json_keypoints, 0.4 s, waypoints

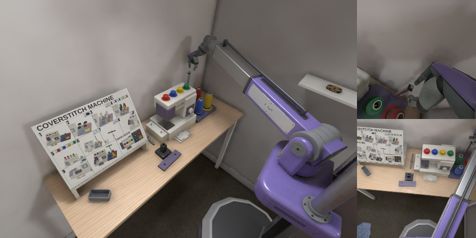R 833 -350 325, -6 0 -100, 99 -16 -6, 13, tips 15 25 122, 15 70 123, 7 36 87, -9 31 78, -18 32 70. Base. Camera 203 705 921, 41 -63 -66, -79 -61 8
{"arm": {"points": [839.2, -350.1, 444.3, 816.2, -347.0, 325.4, 848.9, -352.2, 323.6], "thumb": [15.4, 24.9, 122.3], "index": [15.2, 70.0, 123.1], "middle": [6.6, 36.2, 87.0], "ring": [-8.8, 31.4, 78.3], "little": [-18.2, 31.9, 70.4]}, "base": [0.0, 0.0, 0.000]}

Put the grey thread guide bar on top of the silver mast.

{"arm": {"points": [789.3, -188.9, 458.8, 767.5, -196.5, 339.9, 800.7, -200.3, 338.7], "thumb": [15.4, 24.3, 122.4], "index": [15.5, 70.3, 123.3], "middle": [6.6, 36.2, 87.1], "ring": [-9.2, 31.3, 76.9], "little": [-17.9, 32.5, 70.3]}, "base": [0.0, 0.1, 0.000]}
